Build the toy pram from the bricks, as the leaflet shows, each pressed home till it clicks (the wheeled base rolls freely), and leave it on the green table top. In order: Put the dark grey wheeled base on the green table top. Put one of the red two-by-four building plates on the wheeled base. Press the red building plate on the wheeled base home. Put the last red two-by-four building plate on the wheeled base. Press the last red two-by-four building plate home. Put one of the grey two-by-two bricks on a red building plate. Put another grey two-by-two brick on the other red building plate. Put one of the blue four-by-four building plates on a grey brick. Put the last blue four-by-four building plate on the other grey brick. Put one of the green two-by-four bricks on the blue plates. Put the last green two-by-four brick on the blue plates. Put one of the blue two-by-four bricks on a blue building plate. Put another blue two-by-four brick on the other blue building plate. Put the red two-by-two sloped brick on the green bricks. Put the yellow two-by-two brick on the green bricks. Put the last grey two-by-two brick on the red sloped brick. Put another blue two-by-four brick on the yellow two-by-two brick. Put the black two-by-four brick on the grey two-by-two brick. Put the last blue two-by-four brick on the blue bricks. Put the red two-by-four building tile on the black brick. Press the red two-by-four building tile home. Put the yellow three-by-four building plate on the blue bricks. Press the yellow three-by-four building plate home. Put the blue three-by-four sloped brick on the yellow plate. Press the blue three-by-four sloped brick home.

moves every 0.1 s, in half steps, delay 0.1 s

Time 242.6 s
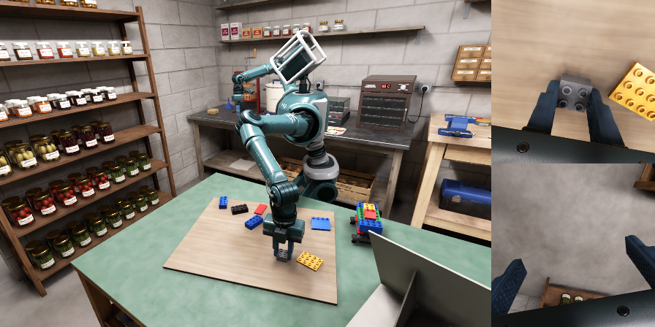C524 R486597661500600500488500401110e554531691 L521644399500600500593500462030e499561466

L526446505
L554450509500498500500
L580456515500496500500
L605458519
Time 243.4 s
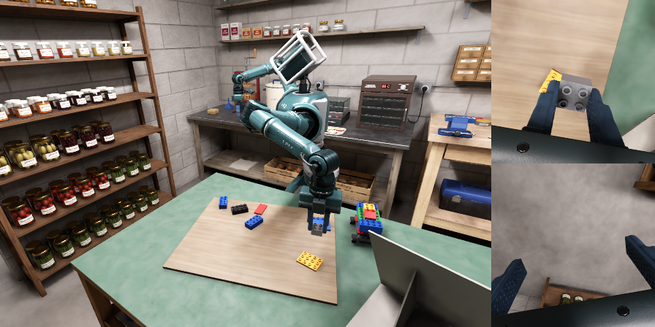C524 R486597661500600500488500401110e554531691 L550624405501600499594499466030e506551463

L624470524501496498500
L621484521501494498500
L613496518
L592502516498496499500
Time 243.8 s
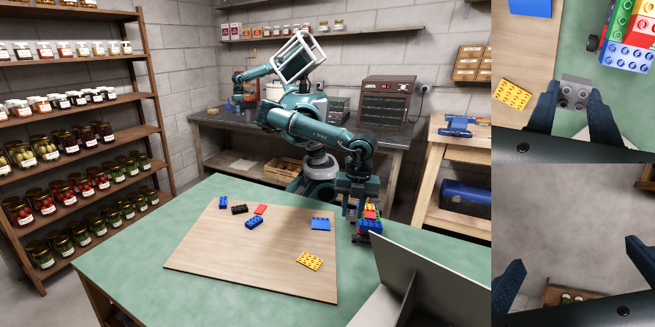C524 R486597661500600500488500401110e554531691 L576617410501600500595499469030e517551455

L566504514
L535514507
L516528502
L503534500
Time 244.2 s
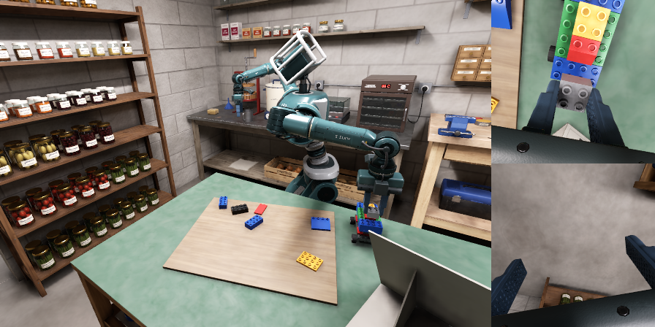C524 R486597661500600500488500401110e554531691 L591618413501600500596499471030e525554450

L500528500
L500516500
L500506500
hold
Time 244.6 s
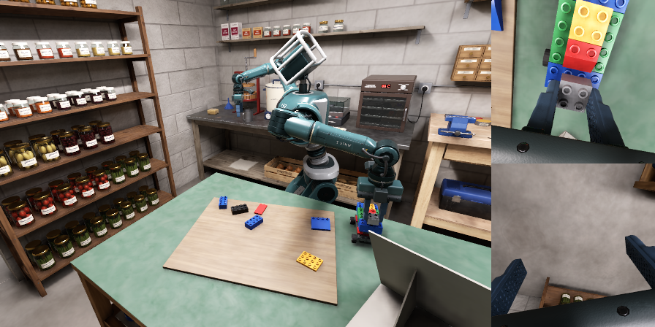C524 R486597661500600500488500401110e554531691 L591624413501600500596499471030e526556449

hold
L500500503
L501500506
L501502506
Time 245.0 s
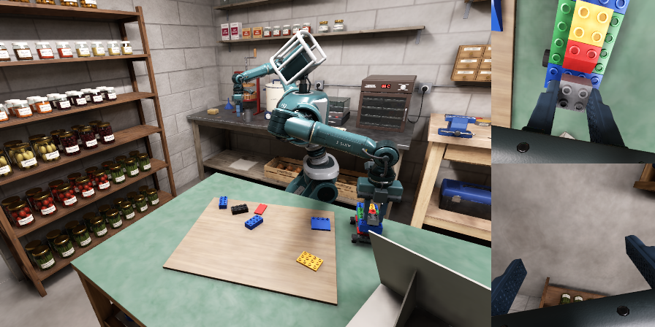C524 R486597661500600500488500401110e554531691 L591624413501600500596499471030e526556449

L500502503
L500504503
L500506503
L498506503
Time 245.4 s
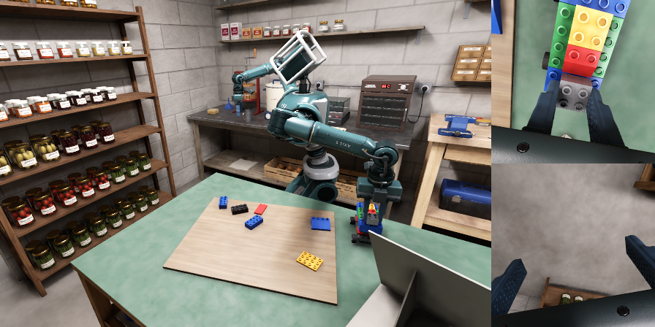C524 R486597661500600500488500401110e554531691 L591625414501600500596498471030e526555449

L498506503
L499504502
L497504500502500501500
hold
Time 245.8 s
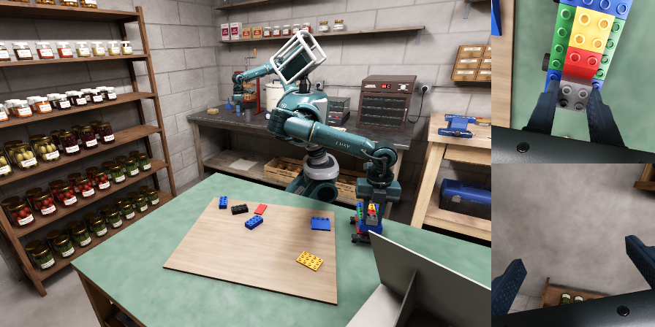C524 R486597661500600500488500401110e554531691 L591625414502600500596498471030e526555449

hold
hold
L499510502
L500518500
L499522502
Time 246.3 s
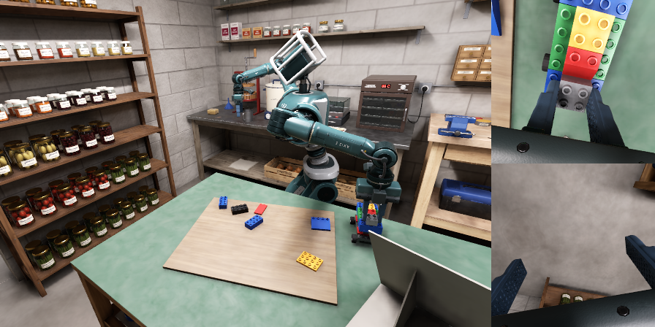C524 R486597661500600500488500401110e554531691 L591626414502600500596498471030e526555449

L499522502503500502500
L499522502
hold
hold
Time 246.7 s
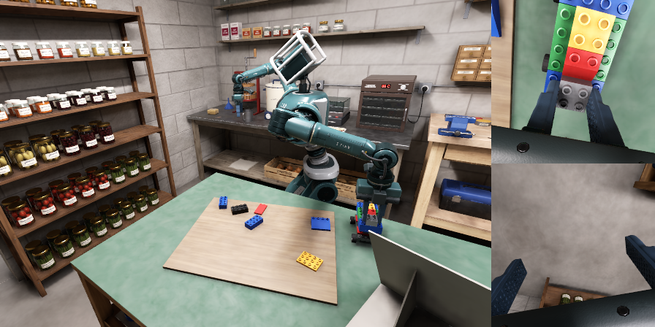C524 R486597662500600500488500401110e554531691 L591626414501600500596499470030e526556449

hold
hold
L498510499500498500500
L498502499500498500511
L498500499500500500500
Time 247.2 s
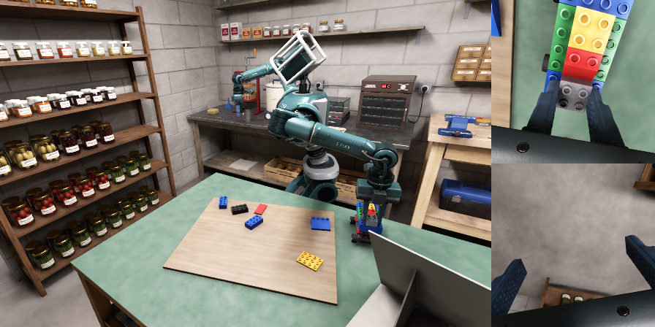C524 R486597661500600500488500401110e554531691 L591626414501600500596499471030e526556449

L500498500
hold
L501496498
L501484498
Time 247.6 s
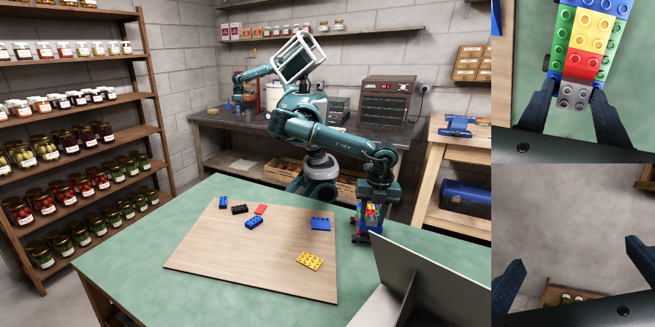C524 R486597661500600500488500401110e554531691 L591626414501600500596499471041e526556449

L499468502
L486460504500510500500
L469462511500522500532
L441476517500540500500
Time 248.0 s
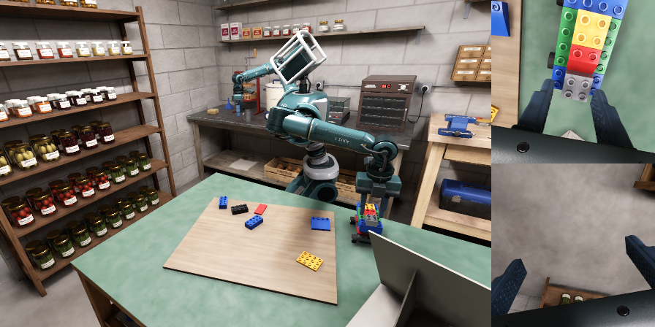C524 R486597661500600500488500401110e554531691 L589620415501600500594499466041e525554450

L413492526500556500500
L393500533500568500500
L382502537500576500500
L379512537500580500500
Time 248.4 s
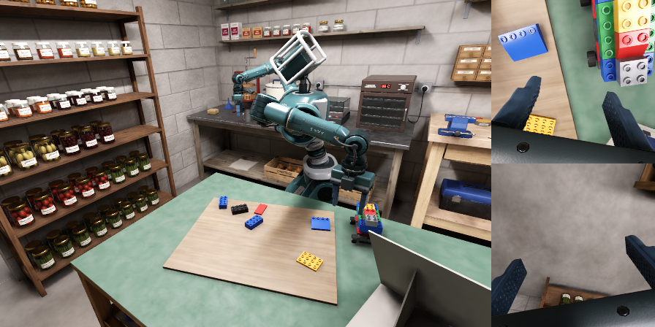C524 R486597661500600500488500401110e554531691 L571618420501600500572499431073e513546461

L378524536502582501500
L378534536502582501500e455472579
L376538538500580503500
L378538539500580503500
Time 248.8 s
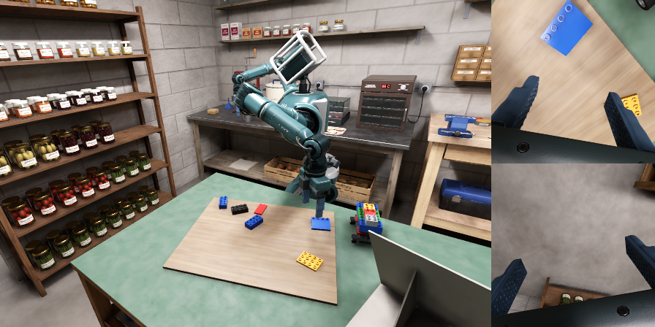C524 R486597661500600500488500401110e554531691 L545624428501600500521499402073e500540478

L379538537500580503500
L378540536499580502500
L380538536499578502500
L389536535502572501500
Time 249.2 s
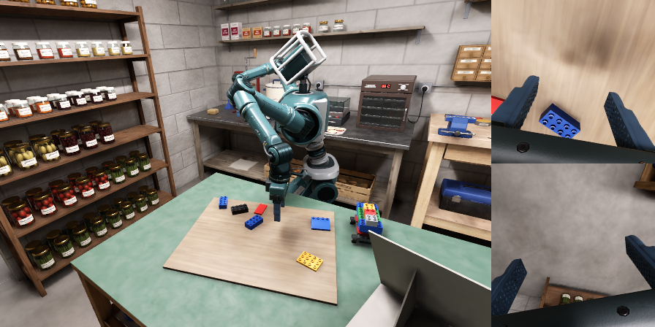C524 R486597661500600500488500401110e554531691 L520632435501600499464499407073e493538493

L404530531502564501500e489502530
L430522521500546503500
L456512514500528503500
L479506507500512500500
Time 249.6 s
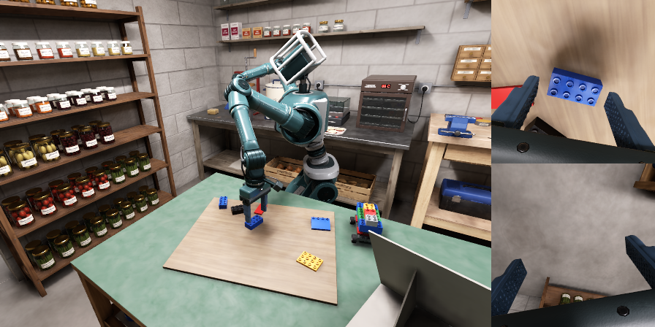C524 R486597661500600500488500401110e554531691 L502638441500600500430500428073e490538500

L494502501500504500500
hold
hold
L501508498
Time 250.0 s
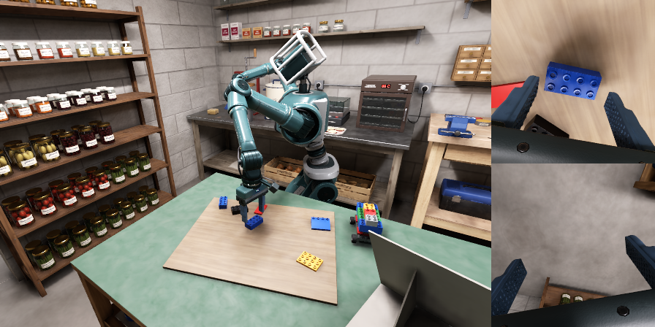C524 R486597661500600500488500401110e554531691 L500638441500600500428500431073e490539501

L503518500
L503530500
L503534500
L500530500
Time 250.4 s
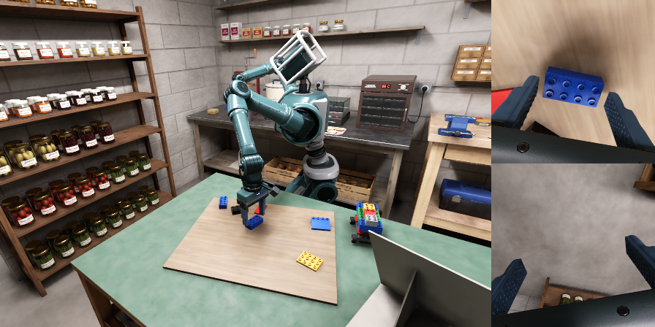C524 R486597661500600500488500401110e554531691 L501642441500600500428500431073e489540499

L500520500500500500479
L500510500
hold
hold
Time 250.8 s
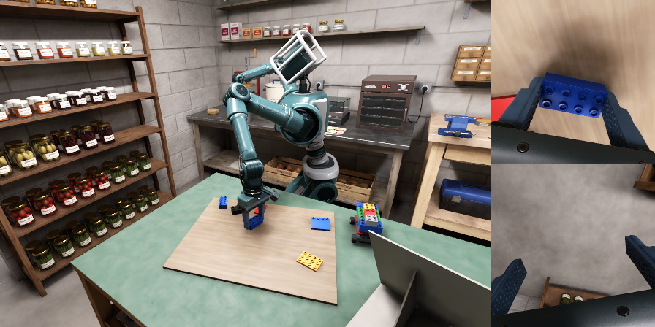C524 R486597661500600500488500401110e554531691 L501646441500600500428500431063e489542497

L500498500500498500490
L500484500500498500490
L501468498
L510452500500494500500
L526448500500484500500
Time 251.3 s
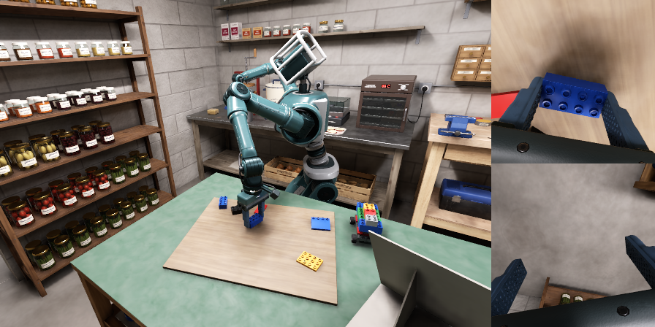C524 R486597661500600500488500401110e554531691 L501643441500600500428500430062e489541499

L555454498500468500500
L582464496500452500500
L606468497501436498500
L621466496501426498500e520486468
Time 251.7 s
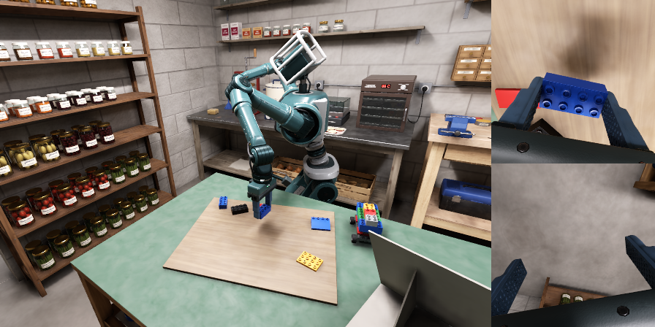C524 R486597661500600500488500401110e554531691 L511633441500600500445499417062e492536500

L628464496500422497500e523488457
L628464496500422497500
L628464496501422498500
L628464496501422498500
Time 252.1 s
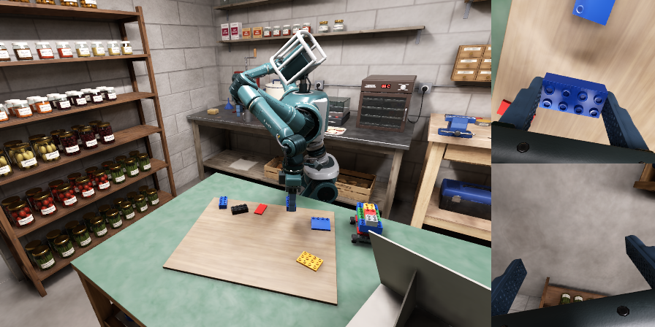C524 R486597661500600500488500401110e554531691 L537626440500600499497499400062e496534492

L629466495501422498500
L627472493500424497500
L627484493500424497500
L629494495500422497500e569528409
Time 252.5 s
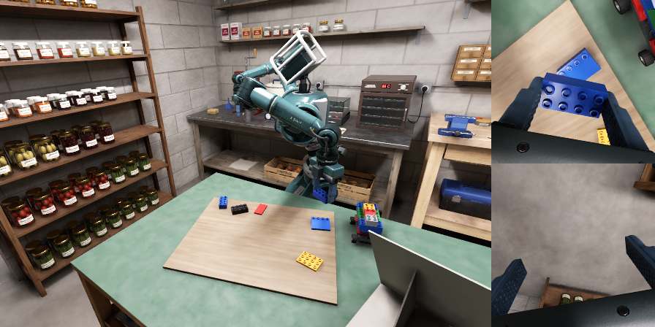C524 R486597661500600500488500401110e554531691 L564618439500600500551499414062e504536476

L623500495500426500500
L615502496500430500500
L594502497500444497500
L565504498500460497500
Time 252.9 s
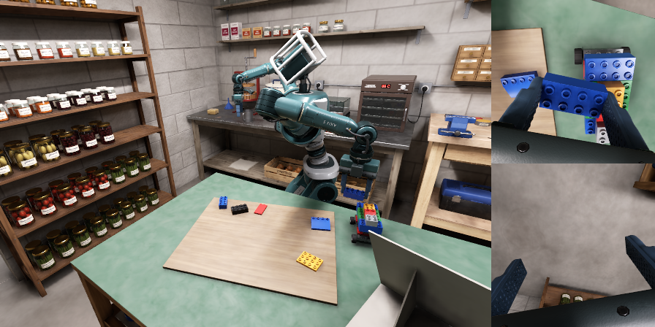C524 R486597661500600500488500401110e554531691 L589618439500600500588500452062e519544458

L534514499498478499500
L516526500
L503532500500498500500
L500528500
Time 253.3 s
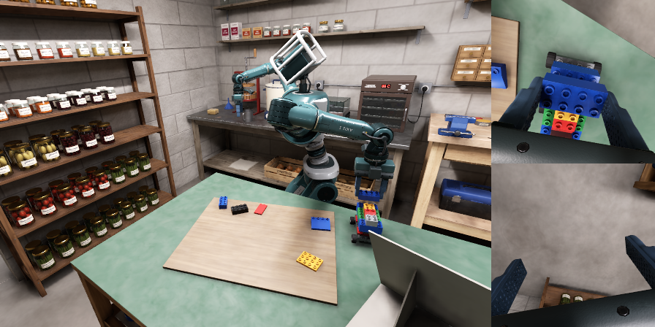C524 R486597661500600500488500401110e554531691 L599620438501600499595498470062e526549452

L500516500
L500506500
hold
hold
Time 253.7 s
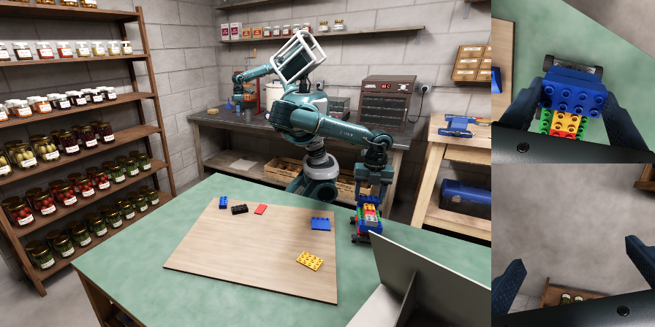C524 R486597661500600500488500401110e554531691 L599624439501600500596499470062e527550451

L498500499
L498502496499500502500
L499504494
L500504497
L500504497
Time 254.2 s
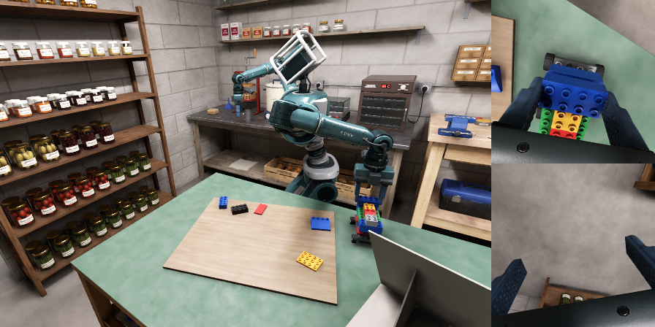C524 R486597661500600500488500401110e554531691 L599625438501600499595499470062e527550451

L498504499
L501506498
L502508497
hold
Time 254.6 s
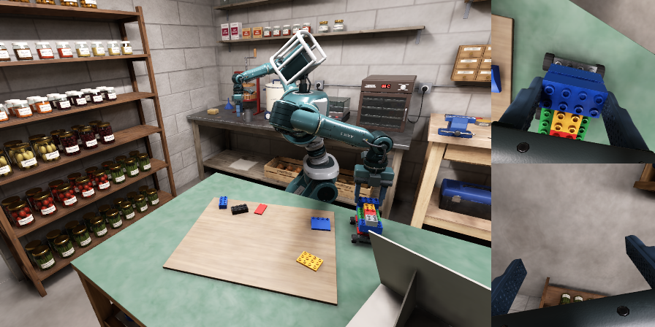C524 R486597661500600500488500401110e554531691 L599626437501600499596499470062e527550451

hold
hold
L500512503
L498522503
L498530503503500500500
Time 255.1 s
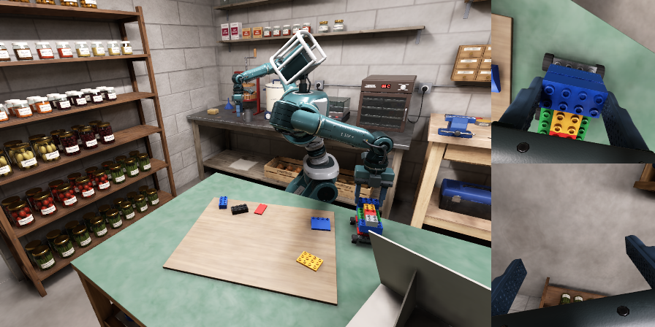C524 R486597661500600500488500401110e554531691 L599626437501600499595499470062e527550450

L499534502
L498532503
hold
hold
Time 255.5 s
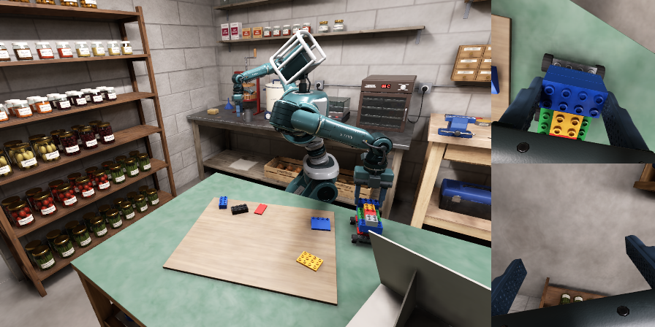C524 R486598662500600500488499401110e554531691 L599627437501600498595498470062e528550450

L497516500
L498504499502500501511
L498500499
hold
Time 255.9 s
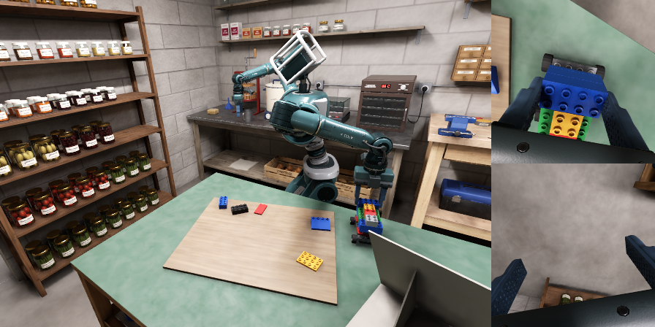C524 R486597661500600500488500401110e554531691 L599627437501600499595499470065e527550450

hold
L502496501
L500484500
L500470500
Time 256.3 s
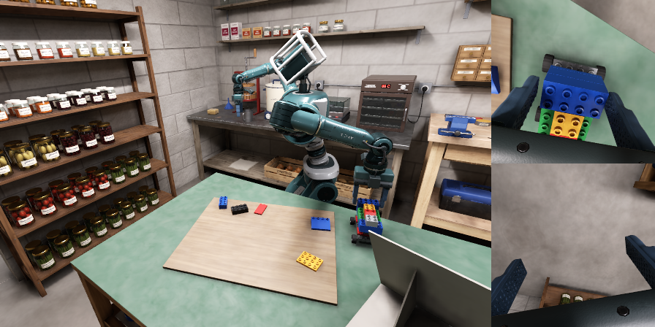C524 R486597661500600500488500401110e554531691 L598627437501600499595499470073e527550450

L490458503498506499500
L477456507500516500500
L450472512500532500500
L426490516500548500500
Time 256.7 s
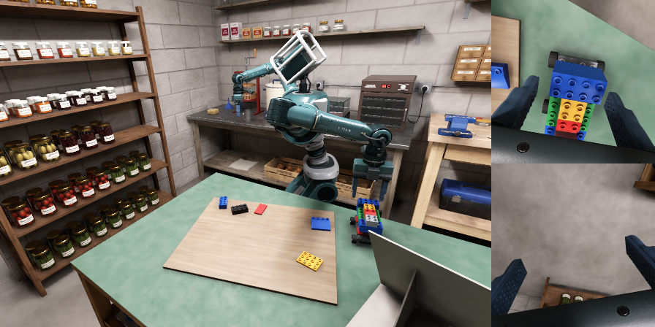C524 R486597661500600500488500401110e554531691 L596619438501600499594499465073e524547453

L401498522500564500500
L386500525500574500500
L379506527500578500500
L378512529500580500500
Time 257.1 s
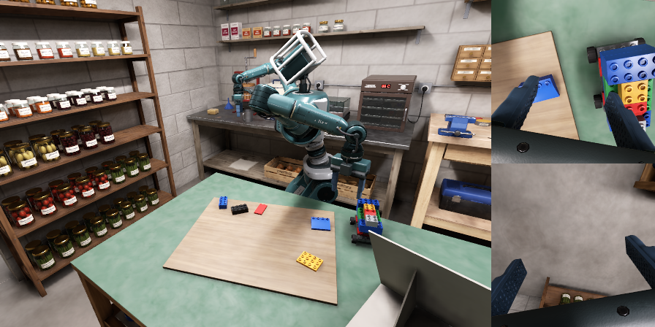C524 R486597661500600500488500401110e554531691 L577618442501600499571498430073e510539467

L379520527500580500500e448470604
L379526527500580500500
L379528527500578503500
L381528528502578501500
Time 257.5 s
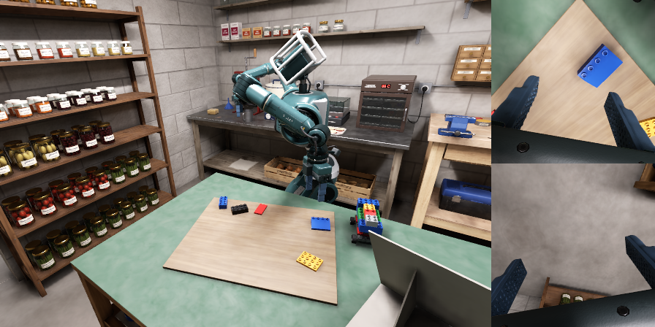C524 R486597661500600500488500401110e554531691 L552622447501600498520498402073e498533489

L381530528500580500500
L379530527499580502500
L379530527500578503500e488498567
L379528527502578501500e491502557
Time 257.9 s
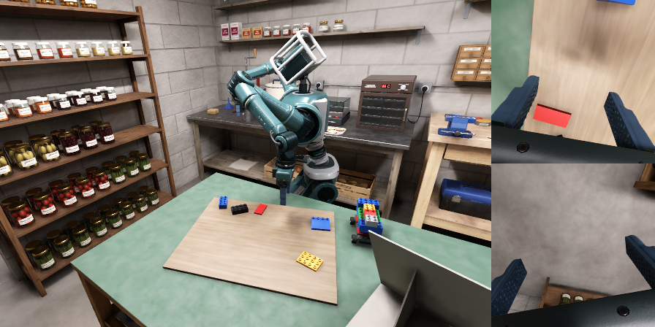C524 R486597661500600500488500401110e554531691 L527628453501600498464499407073e493533507

L379528527502580501500e490508551
L381528528502578501500e489514543
L392526524500570503500e491516531
L408522519500560503500e491514521
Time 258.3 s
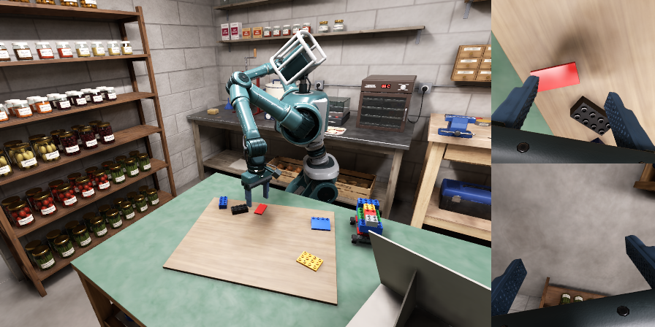C524 R486597661500600500488500401110e554531691 L502635459501600500419500441073e490535518

L433516514499544502500e493510512
L460510509500526500500
L482504504500512500500
L494502501
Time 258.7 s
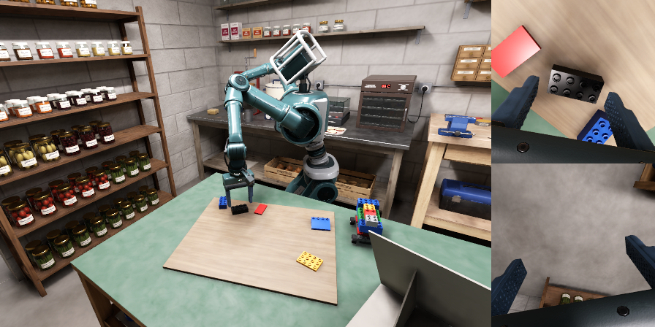C524 R486597661500600500488500401110e554531691 L487638462501600500404500471073e489537522

hold
hold
L503508500
L503516500
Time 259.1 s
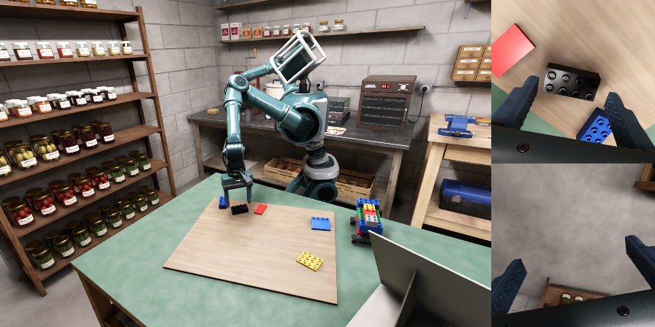C524 R486597661500600500488500401110e554531691 L486639462500600499404500473073e488537522

L503528500
L502534501
L500532500
L500520500502500501479
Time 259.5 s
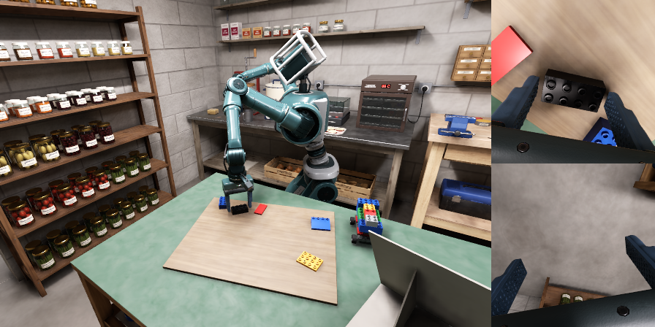C524 R486597661500600500488500401110e554531691 L487645462501600500404500473073e487540519

L500508500
L500502500
hold
L500498500500500500490
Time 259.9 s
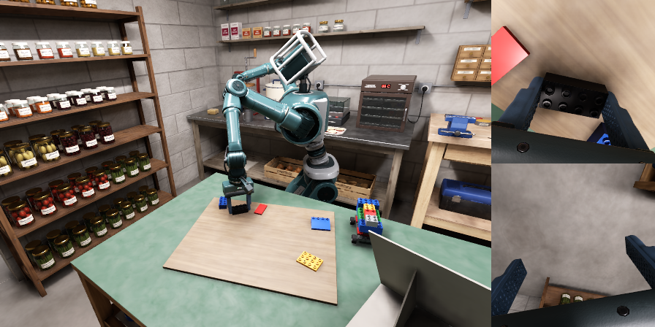C524 R486597661500600500488500401110e554531691 L487646462500600500404500473063e486541518

L500484500500500500490
L501468498
L509454495498494499500
L523450490500484500500
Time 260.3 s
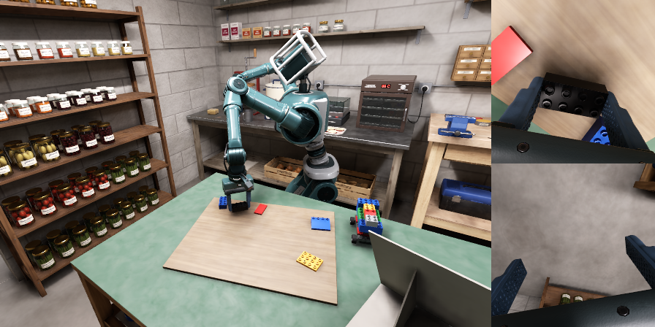C524 R486597661500600500488500401110e554531691 L487642462500600500404500472063e487539519

L547458479500468500500
L570470466500452500500
L591476455501436498500
L605474448501424498500e510492442
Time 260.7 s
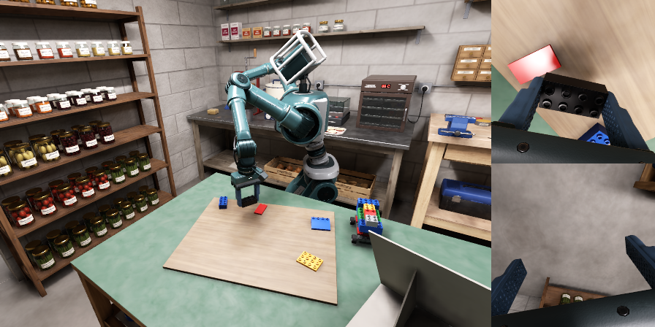C524 R486597661500600500488500401110e554531691 L498634457500600500415500448063e490535518

L612472445500420497500e512494433
L615472445500418497500
L613472444500418497500
L613474444500420497500
